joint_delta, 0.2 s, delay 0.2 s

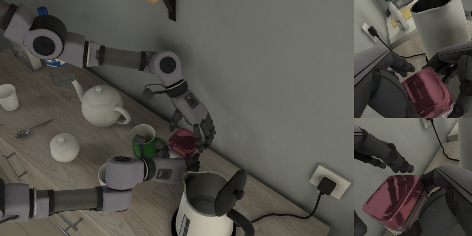R joints 7 -1 64 -130 14 -161, 593 -94 102, 49 70 -51, 78 -62 -9, 71, tips 15 6 125, 25 92 126, 5 91 125, -15 89 122, -36 87 110. L joints 44 -13 31 -150 56 122, 613 -79 149, -8 -12 -99, -57 82 -5, 96, tips 15 10 124, 26 -103 125, 5 -104 125, -16 -104 122, -39 -101 104. Torso joints 598. Base. Camera 402 -666 964, 19 62 -76, 96 -28 1

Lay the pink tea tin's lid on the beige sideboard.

R500500500500500500486t503531496i499482500m500489499r501493500l499502499 L500500499500500500475t500484501i499511500m500517500r502517500l502510504
